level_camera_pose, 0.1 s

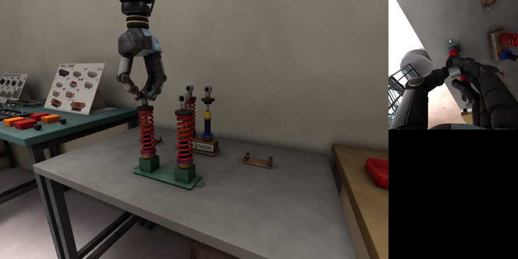R -155 75 611, 0 100 0, 79 0 61, 26, tips 0 -20 175, 30 7 174, 0 30 182, -30 7 174. Camera 343, 0 30 95, 100 0 0
R461519403500600500579500561026t500500500i500500500m500500500r500500500

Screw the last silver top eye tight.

R461518403500600500580500560027t500499500i500502500m500500499r500502500
